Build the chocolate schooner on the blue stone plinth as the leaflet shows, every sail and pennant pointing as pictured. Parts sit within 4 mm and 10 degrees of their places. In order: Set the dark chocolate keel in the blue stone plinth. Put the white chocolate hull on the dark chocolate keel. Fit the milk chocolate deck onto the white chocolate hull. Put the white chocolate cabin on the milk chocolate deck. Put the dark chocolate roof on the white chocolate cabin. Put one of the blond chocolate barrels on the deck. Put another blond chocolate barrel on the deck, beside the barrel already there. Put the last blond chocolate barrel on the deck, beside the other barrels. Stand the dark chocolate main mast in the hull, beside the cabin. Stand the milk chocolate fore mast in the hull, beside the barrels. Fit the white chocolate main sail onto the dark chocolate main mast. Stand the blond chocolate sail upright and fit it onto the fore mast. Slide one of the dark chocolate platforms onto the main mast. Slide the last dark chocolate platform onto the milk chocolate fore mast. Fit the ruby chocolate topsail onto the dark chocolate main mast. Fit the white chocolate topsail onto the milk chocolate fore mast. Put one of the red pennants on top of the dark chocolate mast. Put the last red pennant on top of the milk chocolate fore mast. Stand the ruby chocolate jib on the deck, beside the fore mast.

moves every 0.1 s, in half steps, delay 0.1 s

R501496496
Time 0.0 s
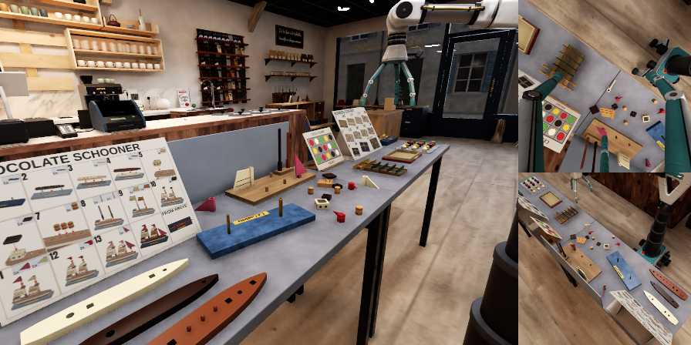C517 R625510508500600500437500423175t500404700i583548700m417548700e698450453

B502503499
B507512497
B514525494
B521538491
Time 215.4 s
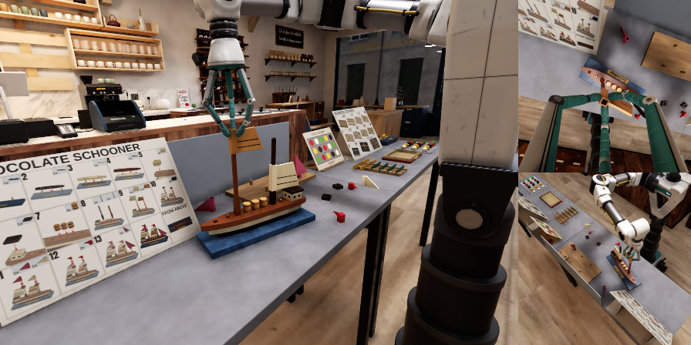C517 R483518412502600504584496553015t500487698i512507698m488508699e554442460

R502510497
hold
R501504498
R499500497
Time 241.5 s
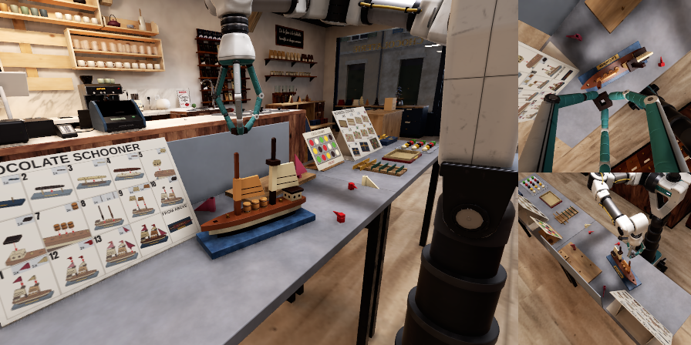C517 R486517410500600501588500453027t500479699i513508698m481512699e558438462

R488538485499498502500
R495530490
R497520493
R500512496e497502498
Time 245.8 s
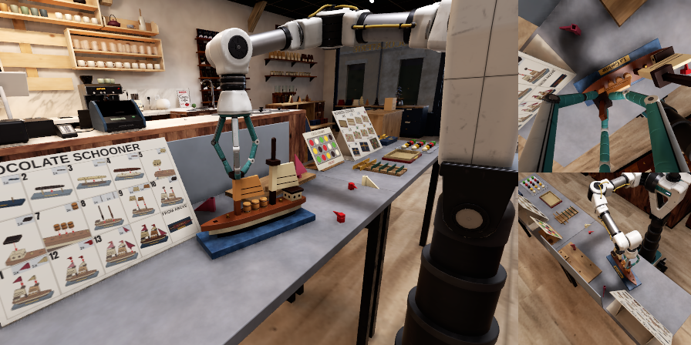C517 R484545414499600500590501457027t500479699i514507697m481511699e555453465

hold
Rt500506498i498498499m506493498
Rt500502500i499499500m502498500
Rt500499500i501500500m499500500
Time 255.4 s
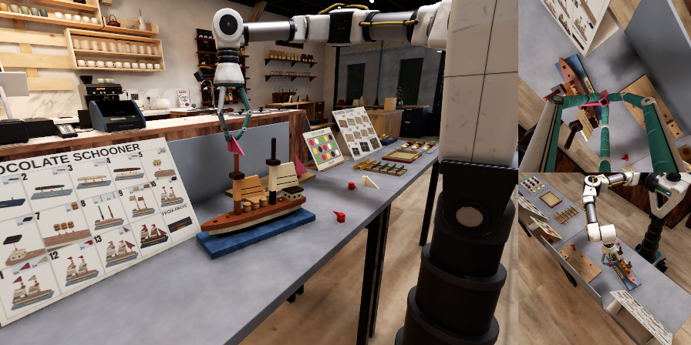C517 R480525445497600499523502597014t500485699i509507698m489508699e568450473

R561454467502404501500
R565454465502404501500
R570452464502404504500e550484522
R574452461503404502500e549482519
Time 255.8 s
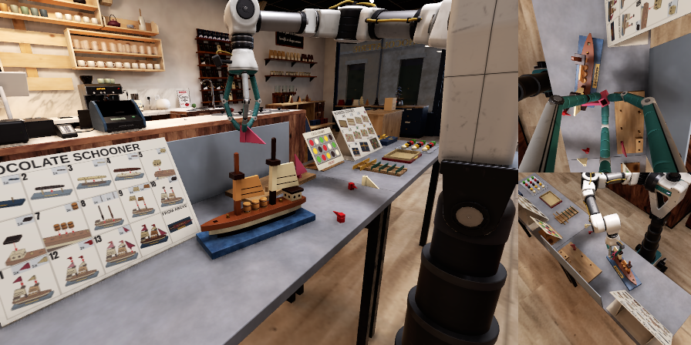C517 R491517439496600498466500594014t500485699i509507698m489508699e575447477

R574452461503410502500e546484517
R569454461502418501500e543486515
R559462466500434500500
R550472473500448500500
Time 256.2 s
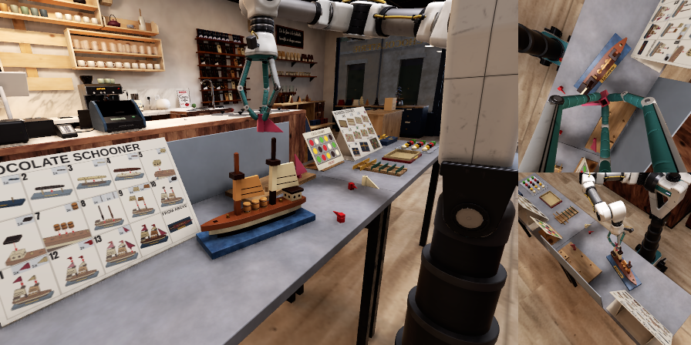C517 R503510434495600498425498567014t500485699i509507698m489508699e583444480

R534488479501462498500
R521500485501472498500
R511510490501480498500
R506512494500486500500
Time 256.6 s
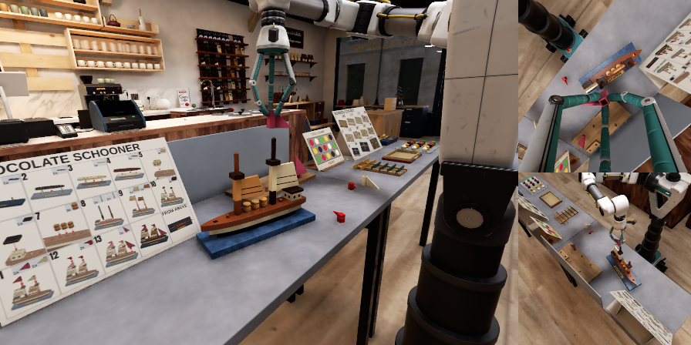C517 R508509431496600497414498551014t500485699i509507698m489508699e585445481

R502512497
R502508497i489496496m513492495
hold
hold
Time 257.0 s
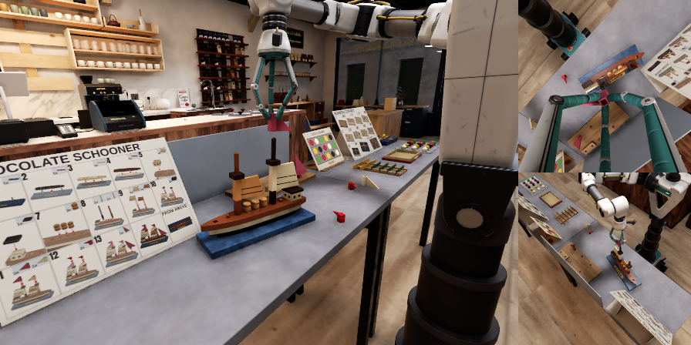C517 R508511431496600497412498548014t500486699i509508698m489508699e586446481

hold
R500500496
R500502493501498498500
R501506491500496496500
R502508489500494496500
R502508489499494494500
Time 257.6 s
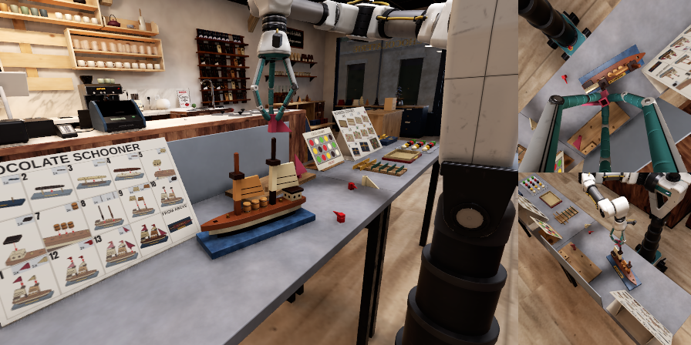C517 R509512430497600497412499547014t500486699i509508698m489508699e584446481

R504508490499496494500
R503508492
R502510494
R500508496
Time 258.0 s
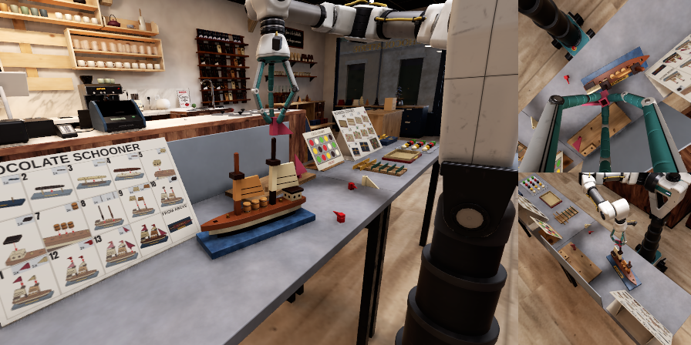C517 R509514429500600496411502545014t500486699i509508698m489508699e583447481

R500506496
R499506497t499509497m513493495
R499506497
R499508497
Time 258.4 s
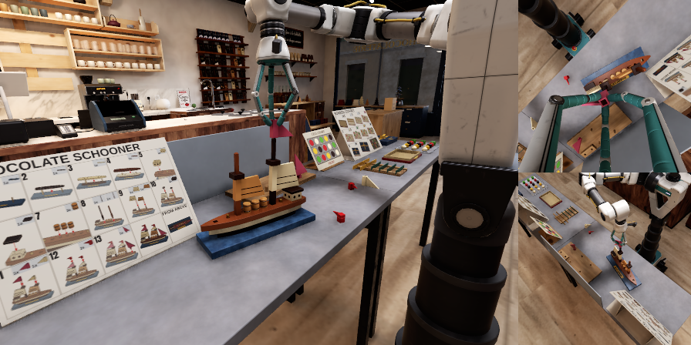C517 R509515429500600496411502545014t500486699i509508698m489509699e583448481

R500508496t499509497i490495496m514492494
R500508496
hold
hold
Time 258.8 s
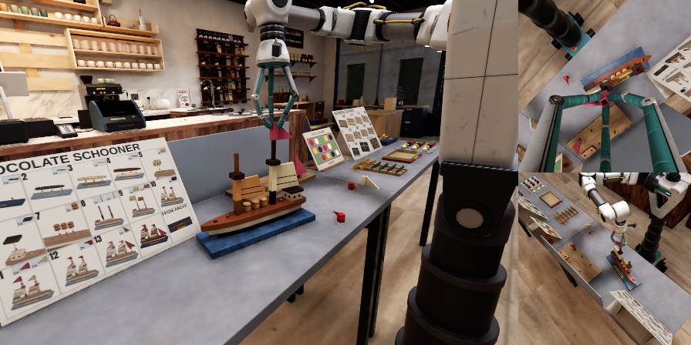C517 R509517429500600496411502545014t500486699i510508698m490509698e583449481

hold
R496512495
R494526494501498498500
R490546489503498495500
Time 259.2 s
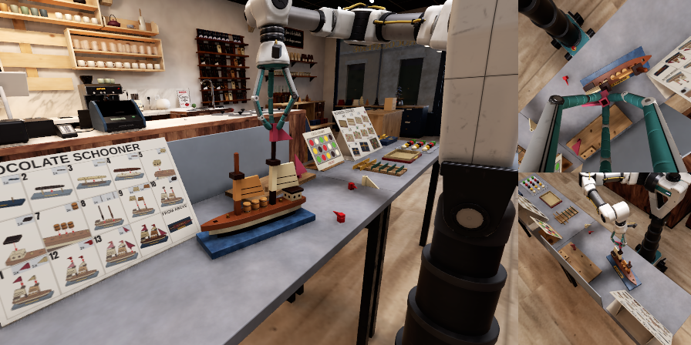C517 R509519429500600496410502545014t500486699i510508698m490509698e582450481

R489556488506496494500
R488554485
R490544489504498498500
R495528492t499508497i489496496m513492495
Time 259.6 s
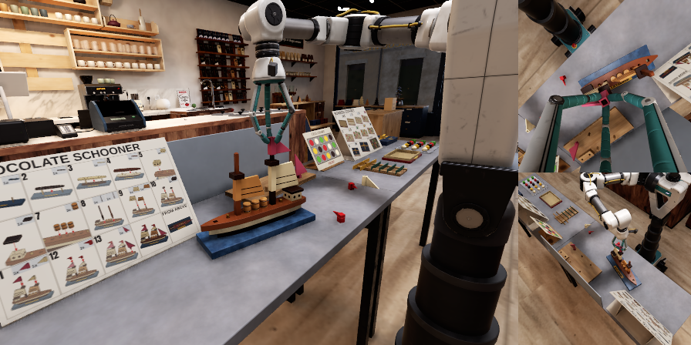C517 R507529428503600499410503543014t500486699i510508698m490509698e577454479

R497518493501500498500
R499508494
hold
hold
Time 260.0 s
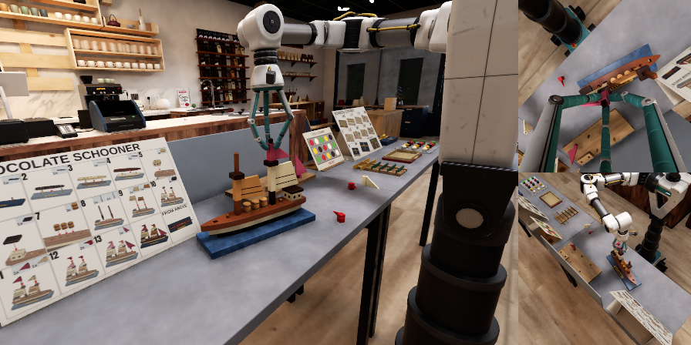C517 R507530427504600499410504543014t500486698i509508698m490509698e576455479

Rt499506498i492497497m509494496
Rt500502499i497499499m503498499
Rt500499500i501500500m499500500
Rt500499500i501501500m499501500
Rt500498500i502501500m499501500
Rt500498500i502502500m498501500
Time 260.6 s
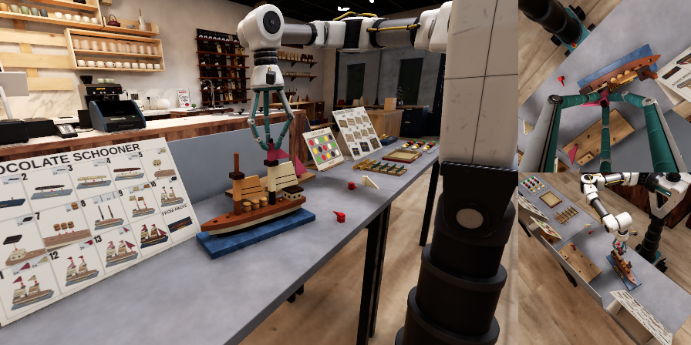C517 R507531427504600499410504543017t500484698i510508698m488510699e576455479

Rt500494500i507504500m495502500
Rt500495501i507503501m494502501
Rt500496501i507502501m495501501
Rt500498501i504500501m497500501
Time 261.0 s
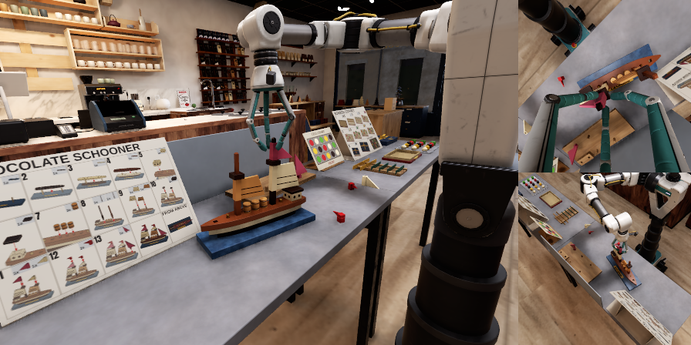C517 R507531427504600499410504543030t500478699i517512699m483512699e576455479

Rm498500500
Rt500499500
R499494497m499500500
R499480497e504488500
R498464496e502476497
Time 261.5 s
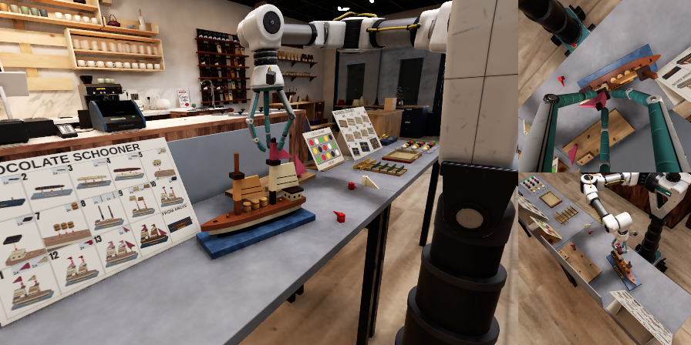C517 R507530427504600499410504543034t500476699i520512699m480512700e576454479

R498448496500502500500
R501440498500506500500
R510436506502522501500
R523440517503538499500
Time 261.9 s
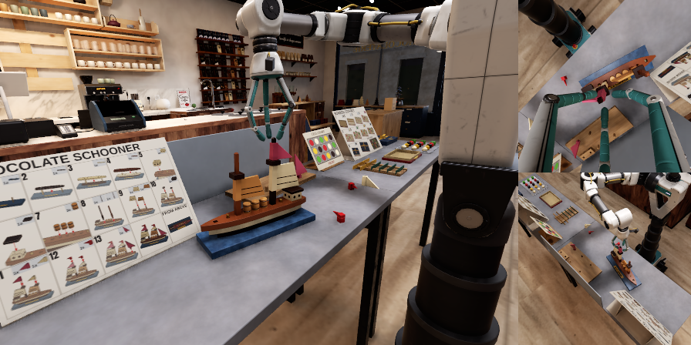C517 R507521428503600499412503547034t500476699i520512699m480512700e577449478

R547468534503556499500
R570500551503568499500
R589530565503580499500
R600546575503588499500e622522539
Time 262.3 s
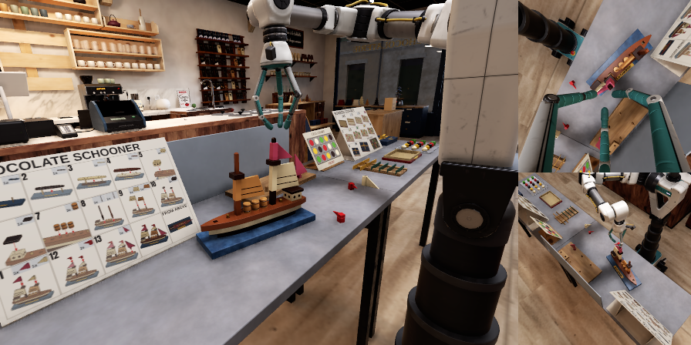C517 R519520437503600499440502580034t500476699i520512699m480512700e590448483

R601552576503594499500e626524532
R598554573503596499500e632522527
R594552569504598500500
R592550568504598500500
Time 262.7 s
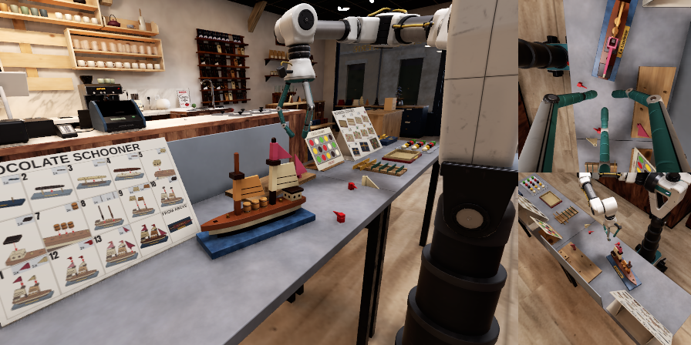C517 R534528449502600499485501599034t500476699i520512699m480512700e612451488

R589548565503600499500
R587546564503600499500
R585546563503600499500
R585546563503598499500e614526484
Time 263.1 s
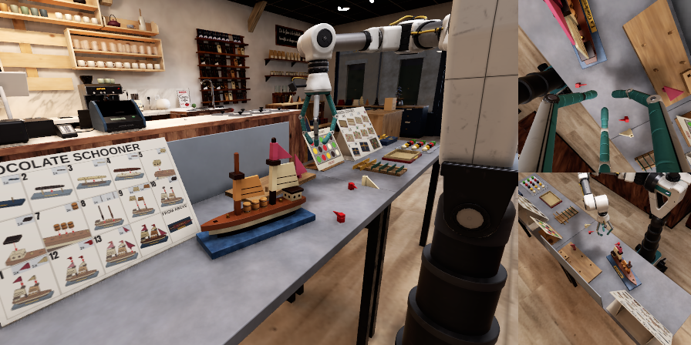C517 R551537462502600499550500587034t500476699i520512699m480512700e631457488

R585546563503598499500
R587546564503600499500
R587546564503600499500
R589548565503600499500
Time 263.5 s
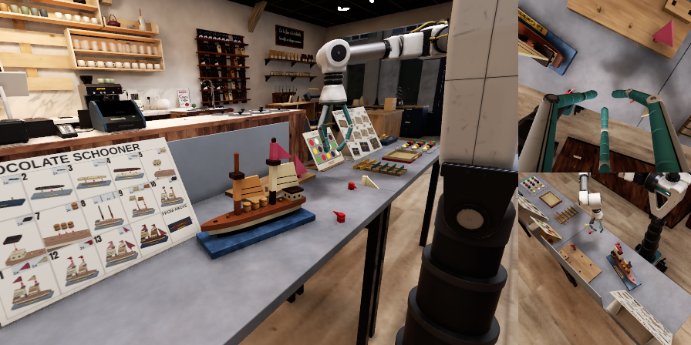C517 R564545472501600499586499551034t500476699i520512699m480512700e650462484

R589548568504598500500
R591550569504598500500
R595552571503598499500
R598554573502598501500
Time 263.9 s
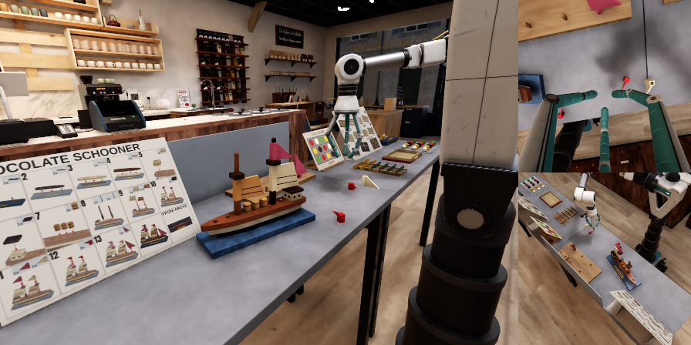C517 R579554485501600500600499494034t500476699i520512699m480512700e666467477

R601554576502592501500
R600552575502586501500
R591546566503572499500
R577542558503558499500
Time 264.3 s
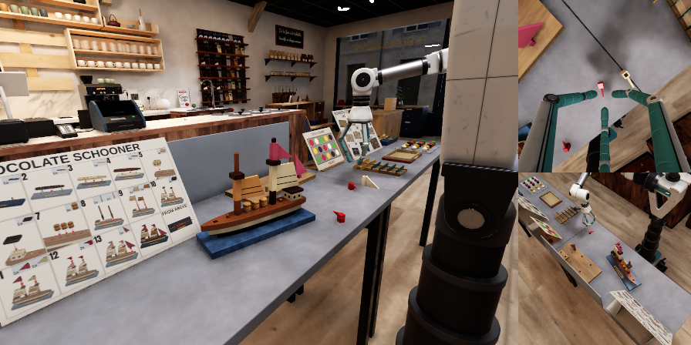C517 R596563498500600499584500445034t500476699i520512699m480512700e678470469

R558534543503542499500
R544528532503530499500
R528528520500522500500
R518528509500516500500
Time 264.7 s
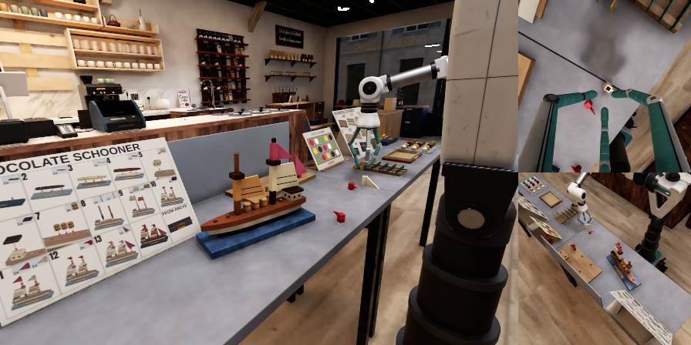C517 R605570505500600500569500428034t500476699i520512699m480512700e681471466

R508526503500512500500
R503520499
R499512497
hold
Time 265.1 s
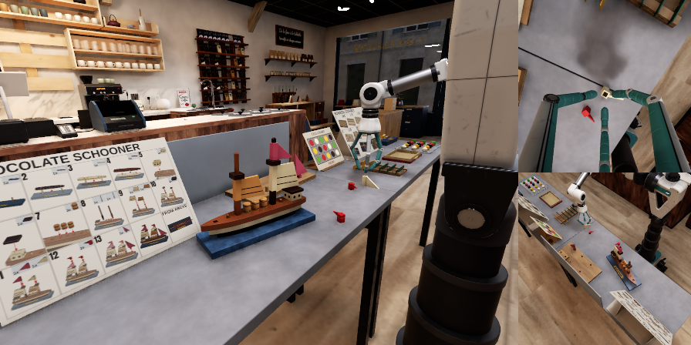C517 R606574505500600500566500425034t500476699i520512699m480512700e681471467

hold
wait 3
R503506495502498501500
R504518493502496501500
R506532494
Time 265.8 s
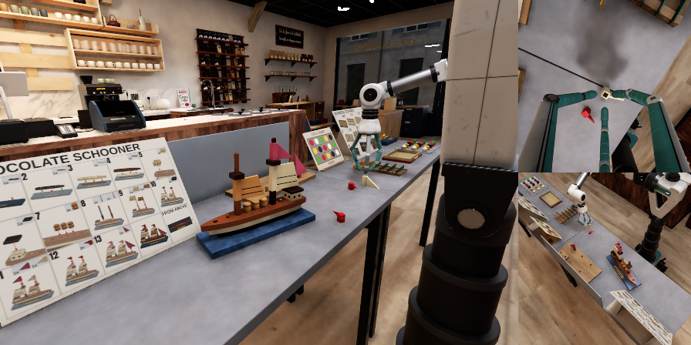C517 R606574505500600500566500425034t500476699i520512699m480512700e681471467

R503538495
R502536497
R500526496
R500514496
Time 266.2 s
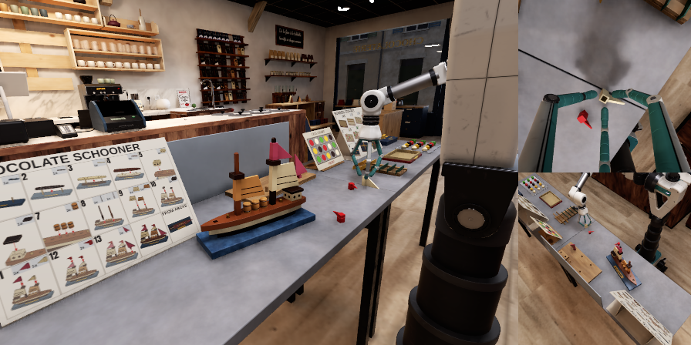C517 R607581505500600500567500426034t500476699i520512699m480512700e679472468

hold
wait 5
R498496496
hold
hold
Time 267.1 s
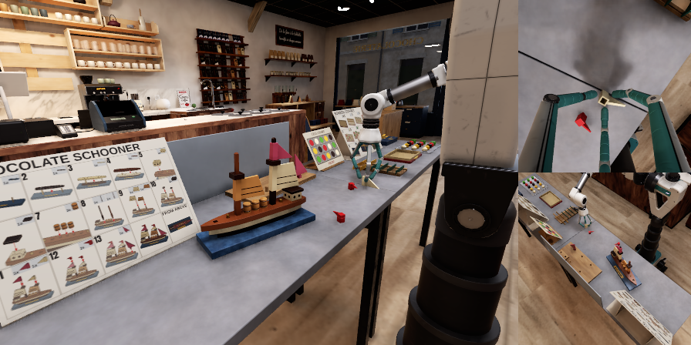C517 R607582505500600500567500426034t500476699i520512699m480512700e679472468

hold
Rt500503500i498499500m503498500
Rt500508500i493496500m507496500
Rt500501500i499499500m502499500
Rt500505499i493496498m507496498
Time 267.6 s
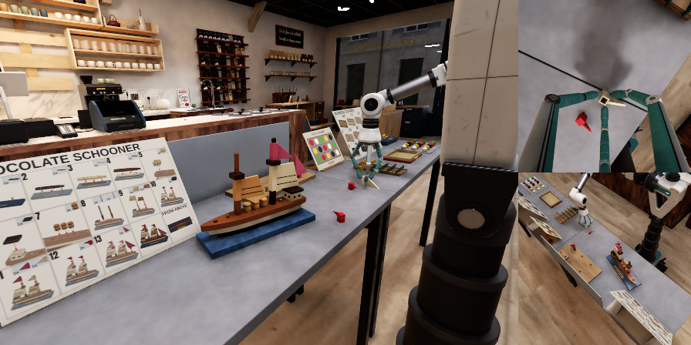C517 R606582505500600500567500426024t500482699i516509699m484509700e679472468

Rt500502500i498499500m502499500
Rt500504500i497498500m504498500
Rt500499500i501500500m499500500
Rt500503499i495497498m505497498
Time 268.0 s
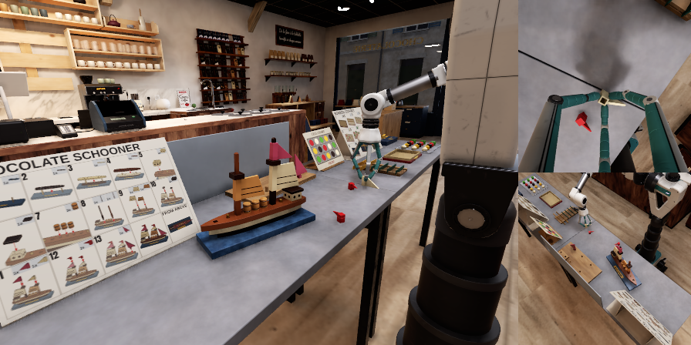C517 R606582505500600500567500426019t500483699i514508699m487508699e679472468

Rt500508497i490494496m510494496
Rt500510496i487493495m513493495
R499494497t500509497
R499480497
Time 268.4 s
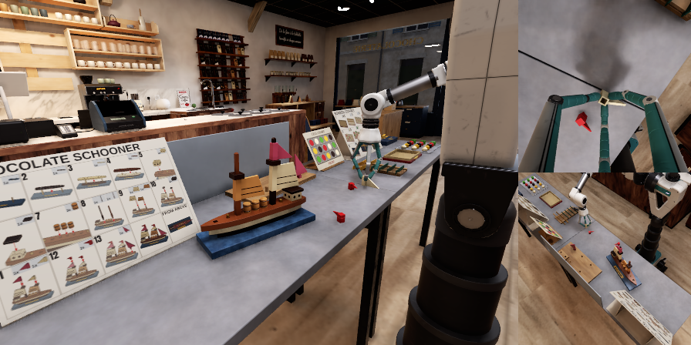C517 R606582505500600500567500426016t500486698i513507698m488507698e679472468

R496462495500498500500t500507498
R480438483500492500500
R462418467500486500500
R439406450500482500500
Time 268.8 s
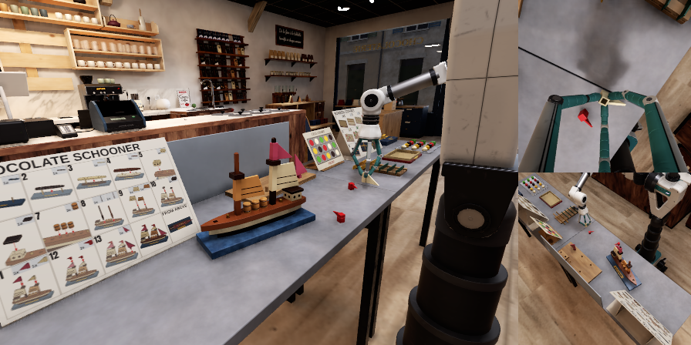C517 R605576504500600501569501428016t500486698i513507698m488507698e680471467

R422402439500480500500
R415404432500476500500
R412404430497472501500e458482533
R413404428497470501500
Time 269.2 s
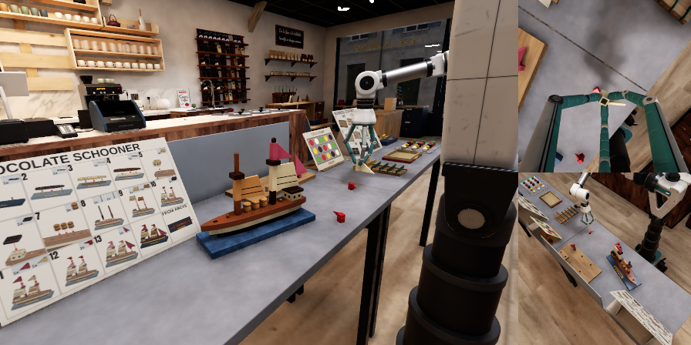C517 R592560494499600501578501437016t500486698i513507698m488507698e676470471

R413402428499470502500
R413404428500468500500
R413402431500466500500
R413402431499464502500i487495496m513495496
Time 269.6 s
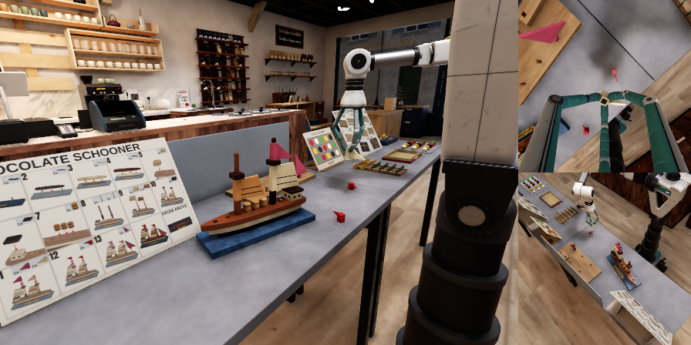C517 R577543482499600500588501452016t500486698i513507698m488507698e664466478

R413402428499464502500
R411406427499462502500e413436530
R409410426499462502500
R405416426499460502500
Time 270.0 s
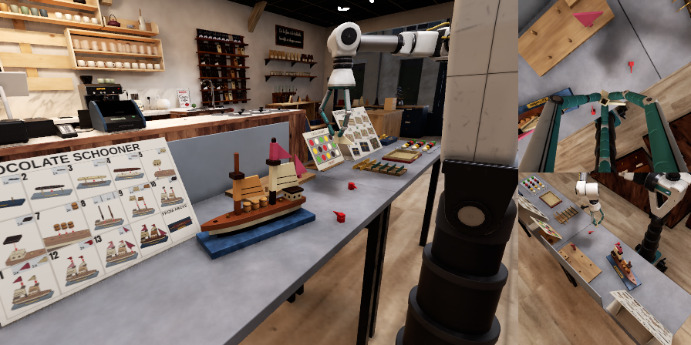C517 R562528470498600500596502472016t500486698i513508698m488507699e648457484

R400420418499460502500
R397434416499460502500
R393444414501460503500e377456508
R392456413501460503500e372462500
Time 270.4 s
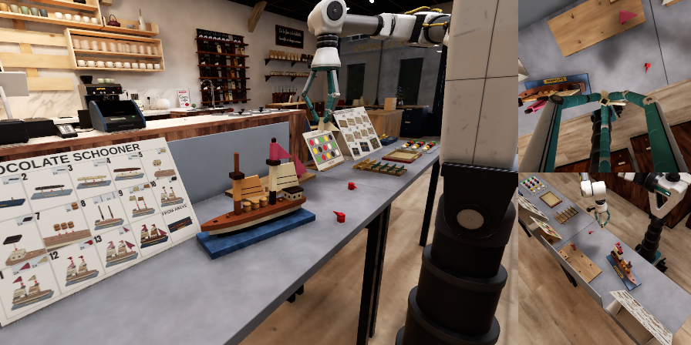C517 R545515457498600499600502496016t500486698i513508698m488507699e627448487

R389468409501460503500e370464492
R388480408501462503500t500506499i486494495m513494495
R387486410501464503500
R386492407501466503500
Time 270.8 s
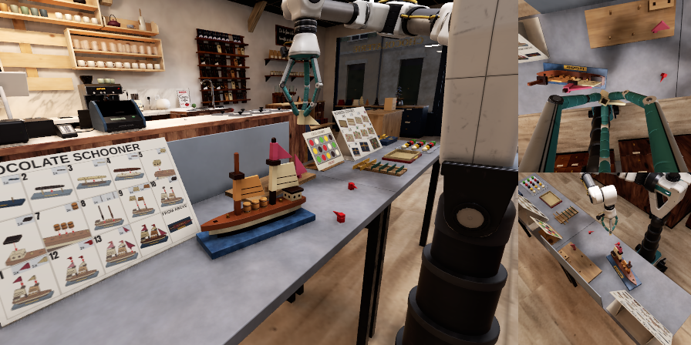C517 R526510443497600499598503519016t500486698i513508698m488507699e602442485

R386494407501468503500
R386496407501470503500e375490454
R388496408501472503500e382490447
R395498415501474503500
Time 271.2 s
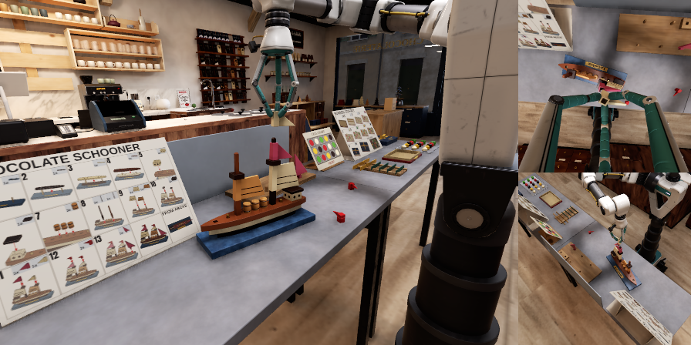C517 R506509427497600499593504537016t500486699i513508698m488507699e579440476

R405500421501478503500
R423508438500482504500m514495495
R443518452500486504500
R464532468501488503500
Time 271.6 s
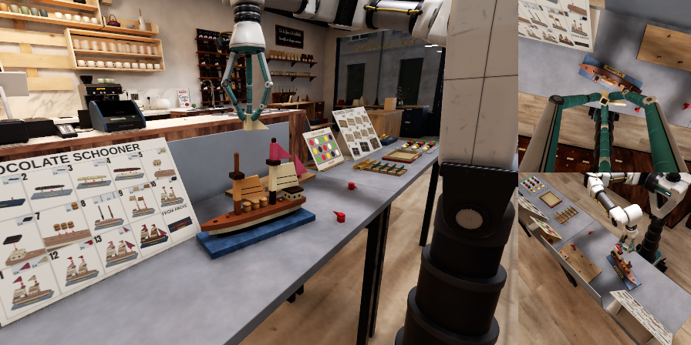C517 R490510415496600498587504549016t500486699i513508698m488507699e564441468

R480538480499492502500
R489538488500494500500
R494528494499496502500
R499518494
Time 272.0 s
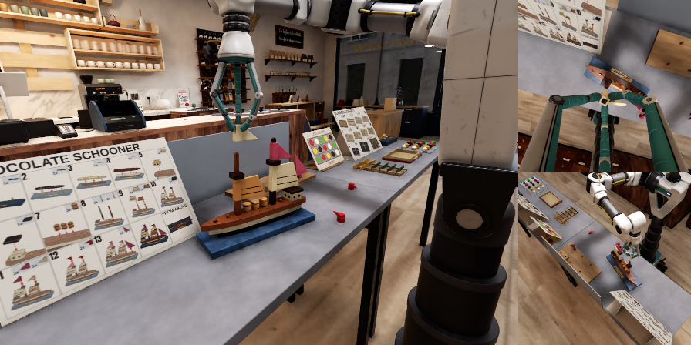C517 R486517412496600498584505554016t500486699i513508698m488507699e560444466

R500510496
R502504497502500501500
hold
hold
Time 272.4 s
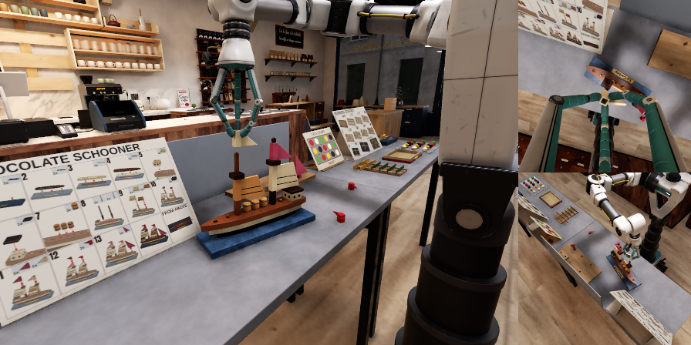C517 R486518412495600498584505554016t500486699i513508698m488507699e560445467

R499498497
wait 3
R500500496
hold
hold
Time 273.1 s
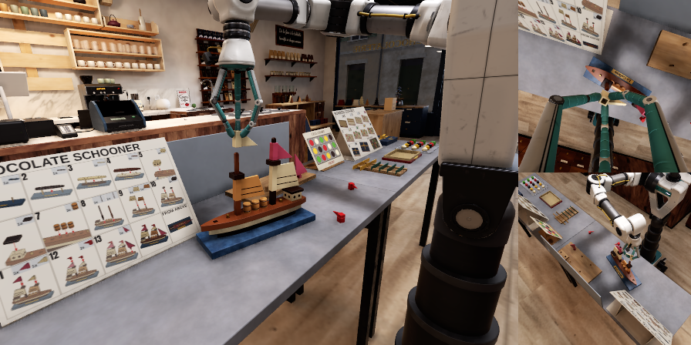C517 R486519412495600498584505554016t500486699i513508698m488507699e560445467

R499500497t500505498i485495495m514495495
R499504502499502497500
R498506503
R497508505499504497500
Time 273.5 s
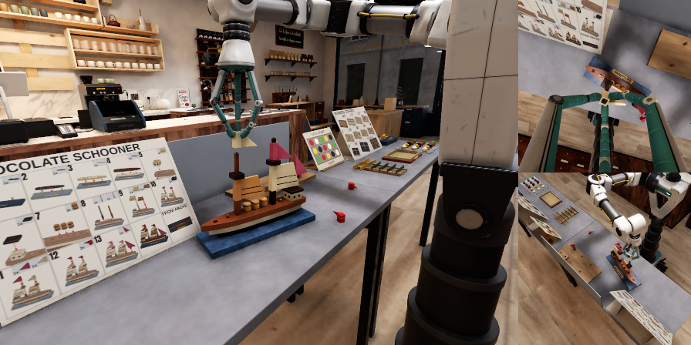C517 R486519412496600498584505553016t500486698i513508698m488507699e560445467

R497508505499502497500
R498508506500504496500
R498510503
R499510502
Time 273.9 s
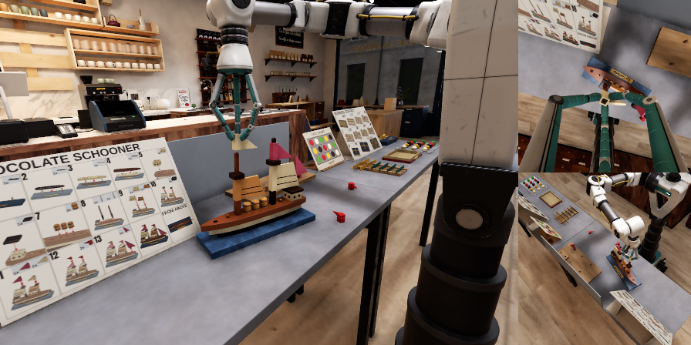C517 R485521414498600498586503552016t500486698i513508698m488507699e560446466

R499510497
R499508497
R499506497
R499506497
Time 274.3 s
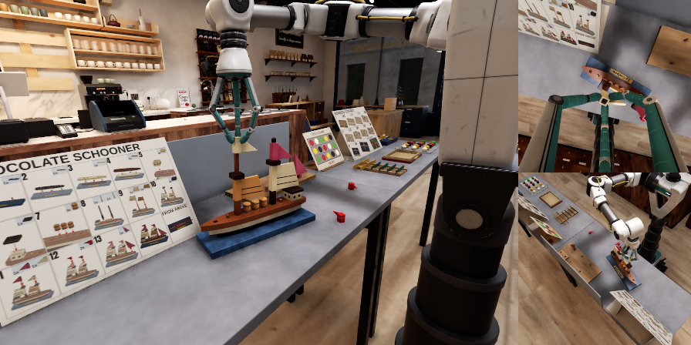C517 R485523414498600498586503552016t500486698i513508698m488507699e559447467

R499506497
R500508496
R500508496
R500506496
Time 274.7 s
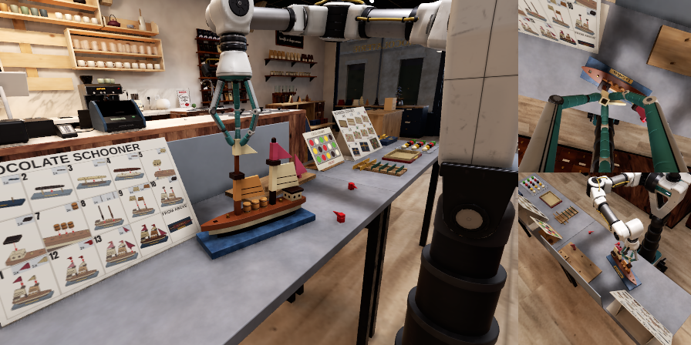C517 R485524414498600498586503552016t500486698i513508698m488507699e559448467

hold
R499500497t500504499i485494495m515496495
hold
hold
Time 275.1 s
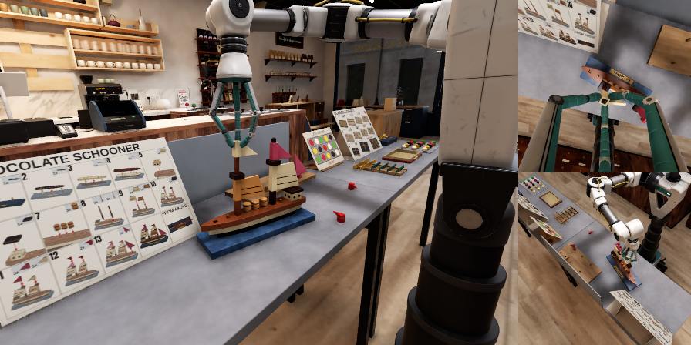C517 R485525414498600498586503552016t500486698i513508698m488508699e559449467

R498510496i486494495
R496522495501500498500
R491538492502500497500
R489548491503500495500i485494495m514496495
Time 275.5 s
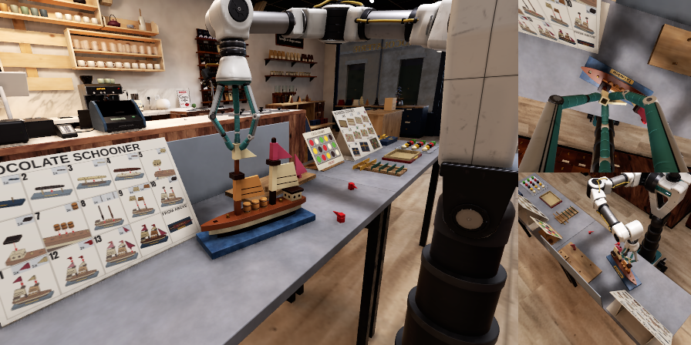C517 R485528413499600498586502552016t500486698i513508698m489508699e558450466

R490546489503500495500
R491536492503500495500
R494522494i485495495
R497516493
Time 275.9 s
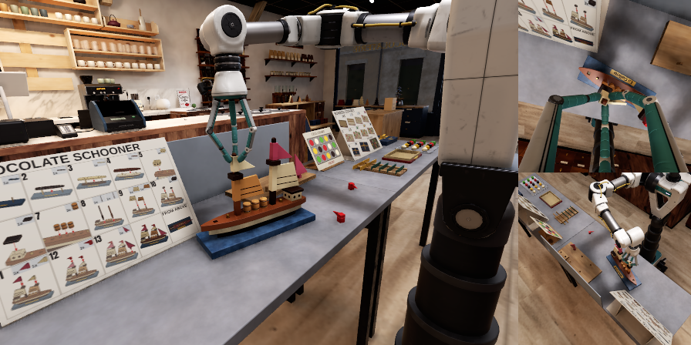C517 R483535412502600500586499552016t500486698i513508699m489508699e554454464

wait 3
Rt500502500i493497498m507498498
Rt500499500i500500501m500500501
Ri501501500m499501500
Rt500498500i501501500m499501500
